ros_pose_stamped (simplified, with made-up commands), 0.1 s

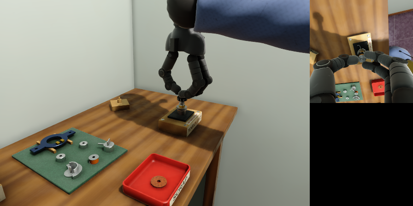R 790 -68 94, 1 0 -100, -90 -44 -1, 9, tips 0 -18 158, 15 15 161, -15 13 160. Base. Camera 287 188 289, 88 -31 -37, -33 -94 1
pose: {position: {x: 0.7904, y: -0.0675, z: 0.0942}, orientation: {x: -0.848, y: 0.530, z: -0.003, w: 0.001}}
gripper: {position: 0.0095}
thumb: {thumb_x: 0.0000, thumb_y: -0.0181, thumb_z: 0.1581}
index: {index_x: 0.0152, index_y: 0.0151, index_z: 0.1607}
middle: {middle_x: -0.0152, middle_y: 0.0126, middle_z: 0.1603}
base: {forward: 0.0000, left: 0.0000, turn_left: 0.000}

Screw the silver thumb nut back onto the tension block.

pose: {position: {x: 0.7913, y: -0.0670, z: 0.0936}, orientation: {x: -0.856, y: 0.517, z: -0.003, w: 0.001}}
gripper: {position: 0.0000}
thumb: {thumb_x: 0.0000, thumb_y: -0.0151, thumb_z: 0.1566}
index: {index_x: 0.0152, index_y: 0.0102, index_z: 0.1577}
middle: {middle_x: -0.0152, middle_y: 0.0091, middle_z: 0.1587}
base: {forward: -0.0002, left: -0.0001, turn_left: 0.000}
